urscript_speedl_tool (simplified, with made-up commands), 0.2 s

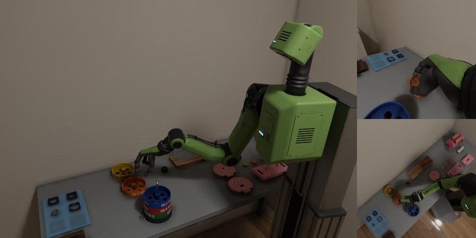R -144 747 1030, -28 92 -29, -82 -7 57, 29, tips 15 25 124, 24 69 125, 6 69 125, -10 41 65. Base. Camera 904, 1 43 90, 100 -2 0

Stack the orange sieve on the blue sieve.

speedl(in_tool([-0.098, 0.163, 0.104, -0.12, 0.08, 0.41]), a=5)
rq_move(177)
set_thumb([0.000, 0.000, 0.000])
set_index([0.000, 0.000, 0.000])
set_middle([0.000, 0.000, 0.000])
set_ring([0.000, 0.000, 0.000])
set_base([0.000, 0.000, 0.00])
